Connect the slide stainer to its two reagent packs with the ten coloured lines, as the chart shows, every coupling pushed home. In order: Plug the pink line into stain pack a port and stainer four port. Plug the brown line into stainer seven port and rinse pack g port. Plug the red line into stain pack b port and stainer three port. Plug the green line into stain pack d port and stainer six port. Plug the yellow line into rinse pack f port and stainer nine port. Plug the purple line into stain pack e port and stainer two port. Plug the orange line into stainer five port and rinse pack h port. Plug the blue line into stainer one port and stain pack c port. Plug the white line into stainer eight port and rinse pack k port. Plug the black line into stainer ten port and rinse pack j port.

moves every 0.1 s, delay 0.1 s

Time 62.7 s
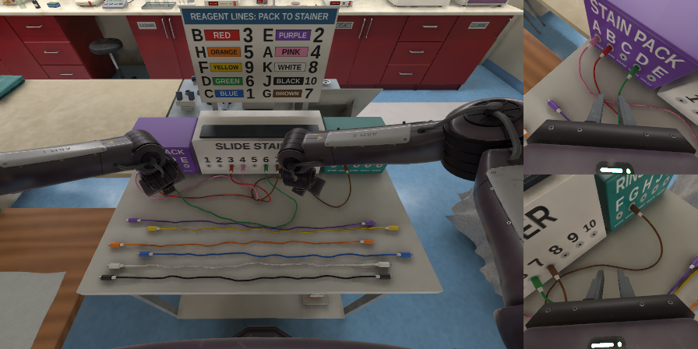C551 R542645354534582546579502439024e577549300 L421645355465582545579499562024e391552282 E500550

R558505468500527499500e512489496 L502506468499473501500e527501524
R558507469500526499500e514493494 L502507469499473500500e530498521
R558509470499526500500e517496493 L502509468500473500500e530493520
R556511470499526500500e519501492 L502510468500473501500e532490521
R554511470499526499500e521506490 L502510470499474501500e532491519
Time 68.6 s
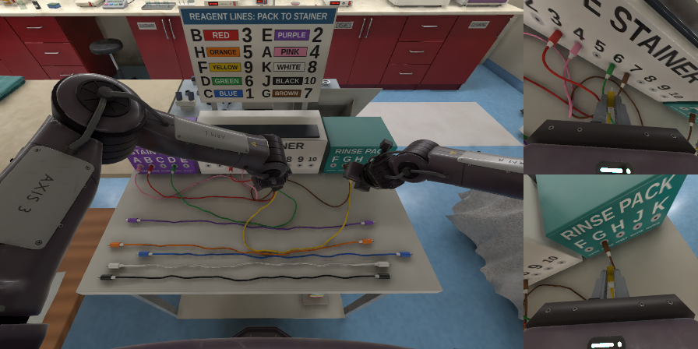C551 R573645362497582558595520476012e617548271 L512645362509581558591470528012e446543304 E500550

R481506513502485502500 L554503509504519495500
R487509514501491501500 L543507513503515496500e516525498
R493509514501494501500 L523510517502510498500e508529498
R497508513501496500500 L505512517501504499500e503526497
R499506509 L498509512
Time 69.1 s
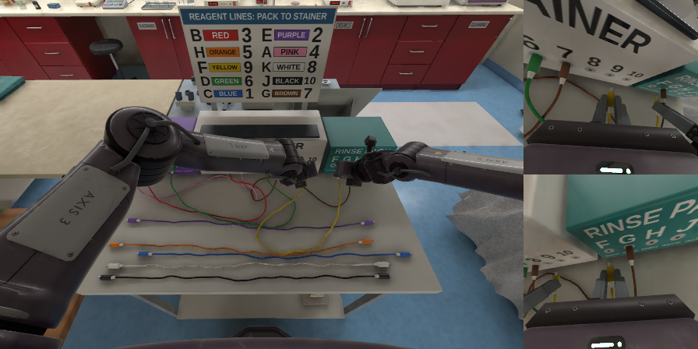C551 R566649370482580557597523498012e613551275 L535649370530576557593464500012e456553303 E500550

R499502505 L497505507501500499500
R499501500500500500500
L498499499500500500500
hold
hold
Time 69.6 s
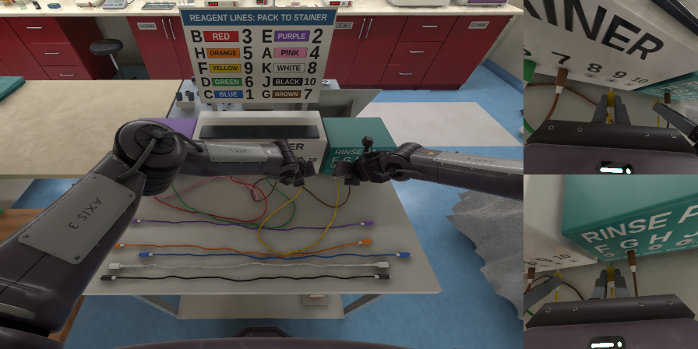C551 R566652372482580557597523499012e611553278 L535652373531576557593463500012e456559302 E500550

hold
hold
R499498499
L498499498
hold
L498499499
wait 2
R498499504 L499499504
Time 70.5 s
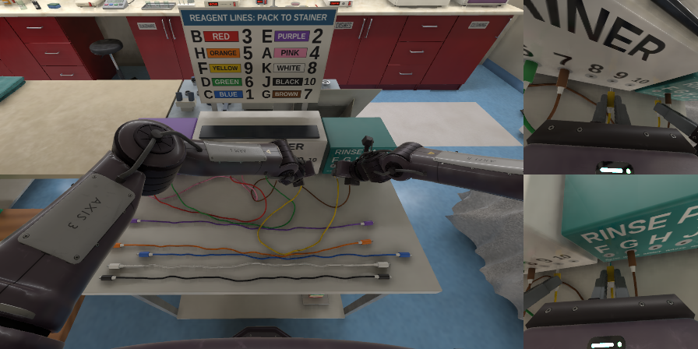C551 R566652372482580557597523499012e611553278 L535652373530576557593463500012e456559302 E500550

R498499509 L499499509
R498500510 L499499509e504511498
R499499508 L498499508e502511498
R498497507 L497498508
R499496511 L496498512
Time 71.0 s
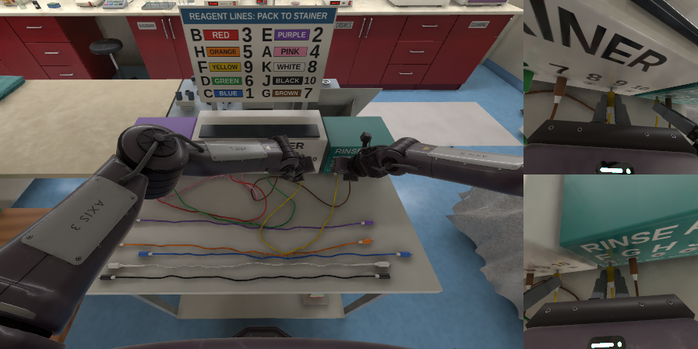C551 R566651376482580557597523499012e609553281 L535651376531576557593463500012e457560302 E500550

R499496514 L496498515
R499496517 L496497517
R499496516 L496497517
R499497512 L496498512
R499497505 L497498506
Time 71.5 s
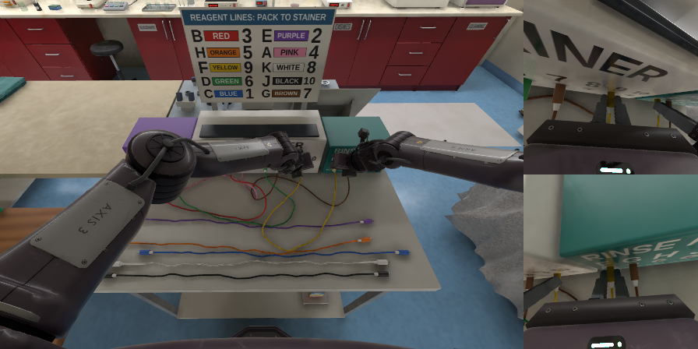C550 R566651381481581555597523499012e605554286 L535651381531578555593463500012e460562303 E500550

R499498500 L498498501
R499498497 L498499499
R499498495 L498499497
hold
hold
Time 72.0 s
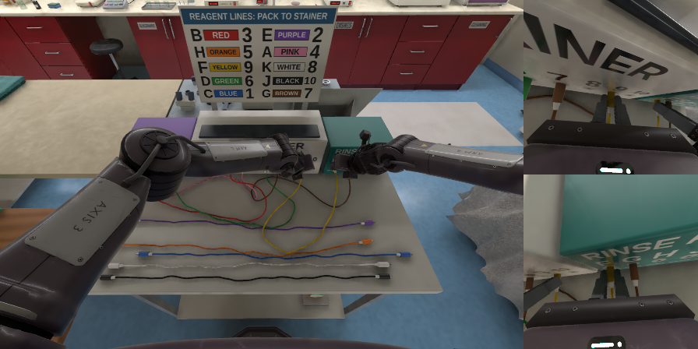C551 R566651378482580557597523499012e608553281 L535651378531576557593463500012e457561302 E500550

R498498498500499500512 L497499499500500500511
R498498499 L497499500
hold
hold
hold
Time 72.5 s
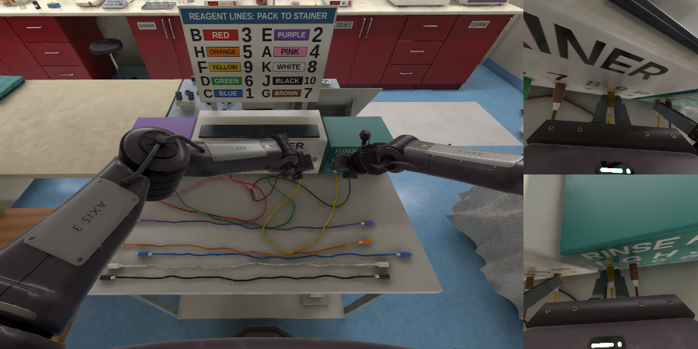C551 R566651378482580557597523500012e607553281 L535651378531576557593462499012e457561301 E500550

R500499499
hold
hold
hold
hold
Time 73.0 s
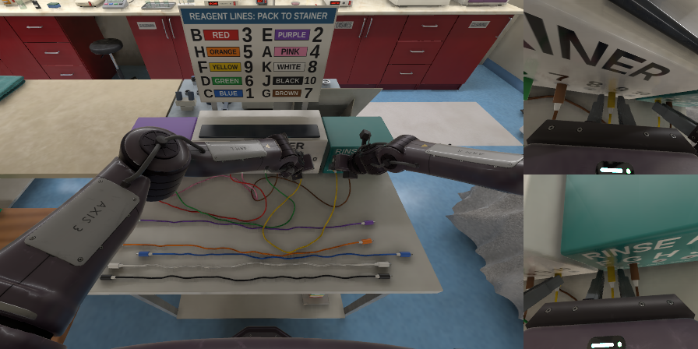C551 R566651378481580557597523500024e608553281 L535651378531576557593463500023e457561301 E500550

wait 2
R499495496500502500500 L499493495500499500500
R499490492500504500500 L497487490500497500500
R500485485499508499500 L485484483499493501500
R501483479499511498500 L471484478498489503500
R502488479499515498500 L454489478497484503500
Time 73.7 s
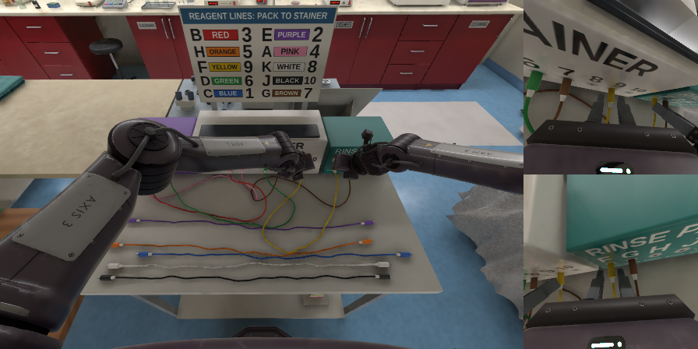C551 R566647375486581558597523493024e610551279 L532647374527577558593463505023e453557302 E500550

R503494480498519498500e497496503 L441496479496481504500e472492502
R504498479497521497500 L436501481496480504500e472495501
R505499478497521497500 L435501481496479504500e473499499
R506500477497521497500 L436501479495478504500e476501498
R506500477497521497500 L436501478495478505500e478501498
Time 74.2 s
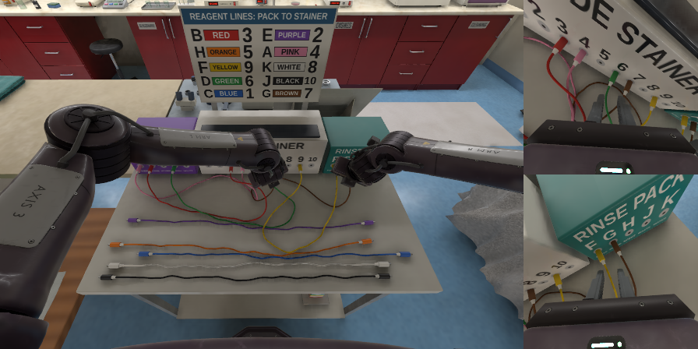C551 R569644363509583555589518459024e611549278 L502645364502581558587471539023e437553304 E500550

R505502476497521497500 L436502478495478505500e479502497
R505502477498521497500 L435503478495478505500e479503496
R504503477498521497500 L435504478496478505500e483495497
R504504477497521497500 L435505478496479505500e488484498
R505506477497521497500 L436506479496479504500e487485497
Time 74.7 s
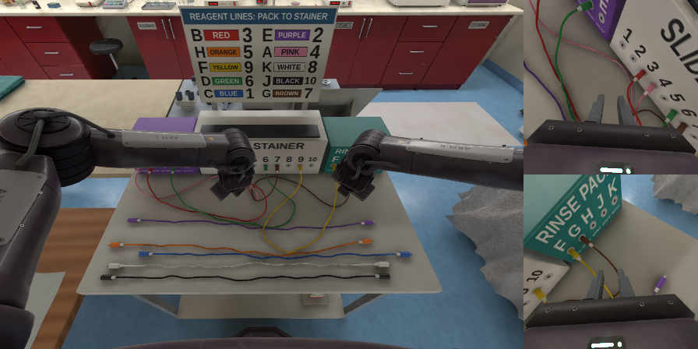C551 R572645351533584543567512427024e605552285 L468646353473585546566482573023e424552302 E500550

R505507476497521498500e476500517 L436506479495479504500e485488495
R504508476497521498500e473493518 L437507478495480504500e483495494
R504507478497521497500e471493517 L438508478496480504500e481503492
R505508478497521497500e473495516 L438510479496479504500e480507492
R505509478497520497500e476498512 L439509480496480504500e482507491
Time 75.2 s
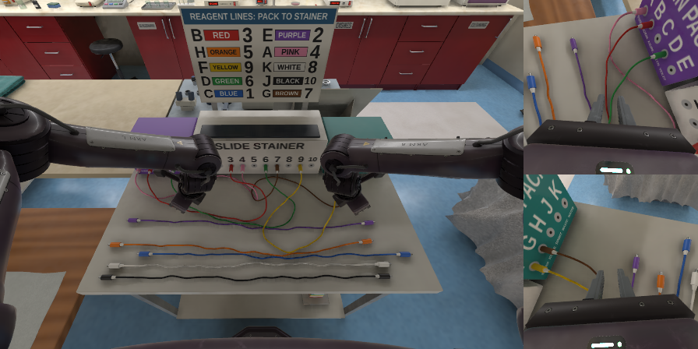C551 R575650339550584522533505406024e593551293 L433650342453585525534492594023e413547298 E500550

R504508480497519498500e479500510 L446508481496482504500
R503506483498516498500e481499509 L455506483497485504500
R503505488499511498500e486500506 L468504488498489503500
R502503492499507499500e492502503 L481502492499493501500
L492500496
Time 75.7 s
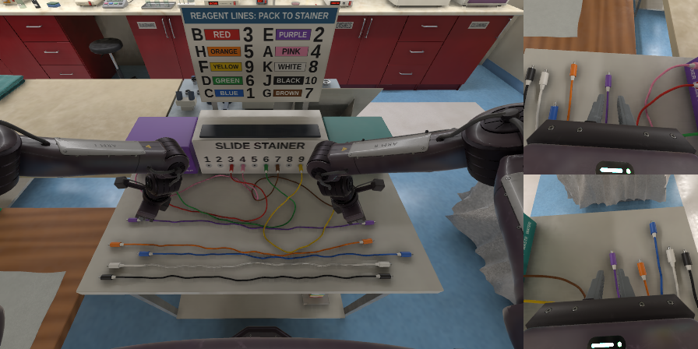C551 R577653330557582502502501400024e584549298 L406654333443582503504499600023e405549293 E500550

R501500497
hold
hold
hold
hold
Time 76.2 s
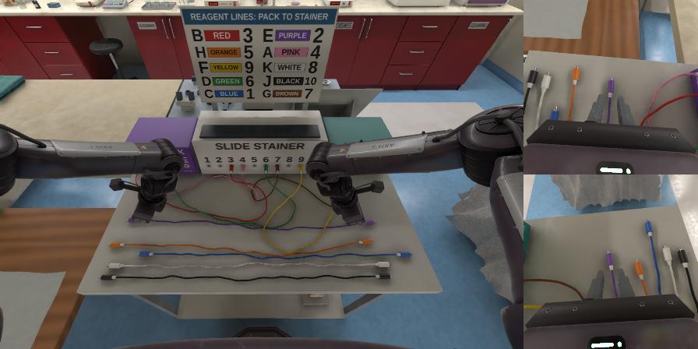C551 R577654329557582500500500400024e583550298 L404655333443582501502499600023e404550293 E500550

R501500499 L502499499
R502500499 L503499499
hold
hold
hold
R506501499500497500500e499497501 L494501499
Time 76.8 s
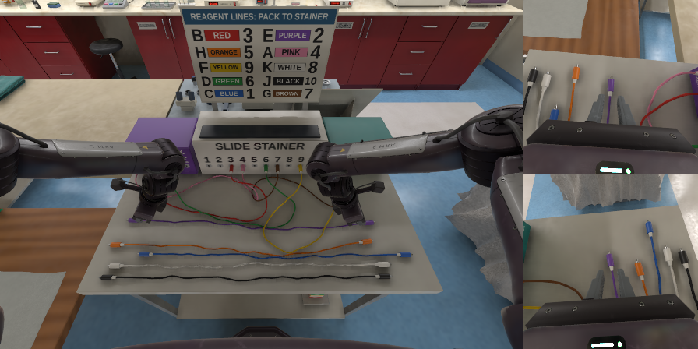C551 R578655329557582500500500400024e583550298 L404655333443582501502499600023e404550293 E500550

R513503499500494500500e505495498 L488503499500501500500
R517506499500493501500e510497496 L484506498
R518509499500492501500 L483509499500501500500
R515512499 L487511499
R509512499501498500500 L493511499
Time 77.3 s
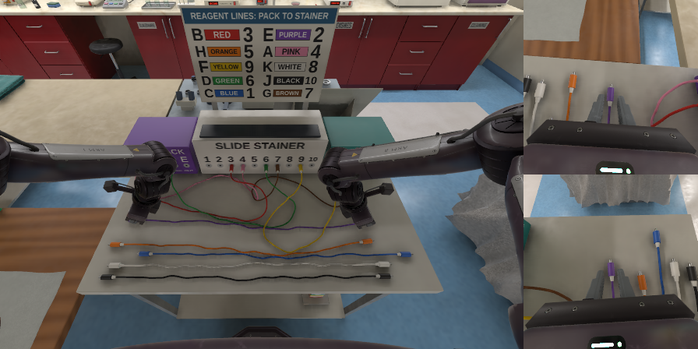C551 R584657329557582505510499401024e588548296 L398657333443582502503500600023e401551291 E500550

R504509499 L497509499
R501505499500500500500 L500505499
R500502499
L500499499
L500499499
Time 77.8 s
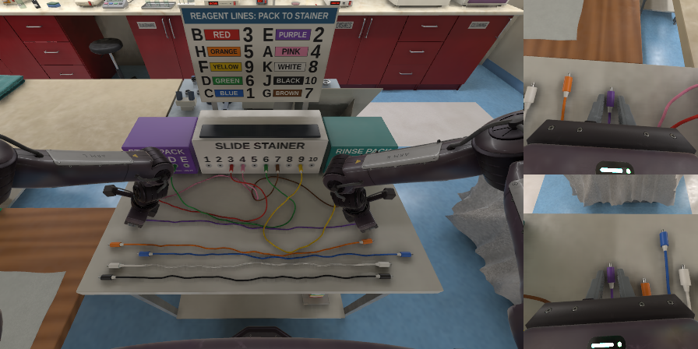C551 R587662329557582507512500401024e588550296 L396662333443582502503500600023e401553291 E500550

R500499499500500500476 L500499499500500500476
hold
hold
hold
hold
hold
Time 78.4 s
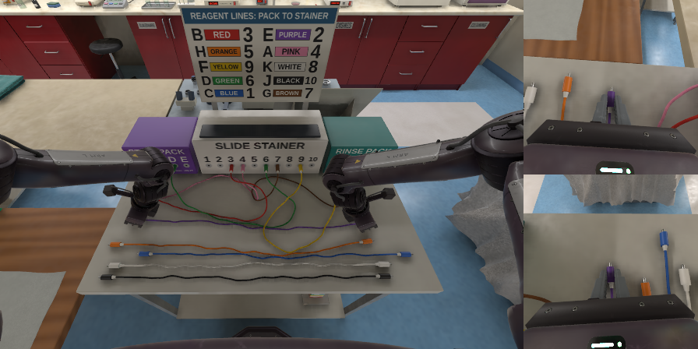C551 R587661329557582506512500401012e588550296 L396662333443582502503500600012e401553291 E500550

hold
hold
R500494502 L501495501500502500500
R497487507501498500500 L502489504500504500500
R490478515501494501500 L504481510501507499500
R482472523502491502500 L506475515502511499500
